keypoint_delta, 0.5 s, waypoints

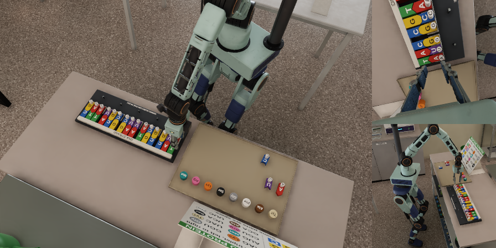R -14 1104 540, 0 100 0, 41 0 91, 44. Base. Camera 1188, 2 87 49, 100 -2 0

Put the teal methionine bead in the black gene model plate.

R525512369499500501500500500 B500500500
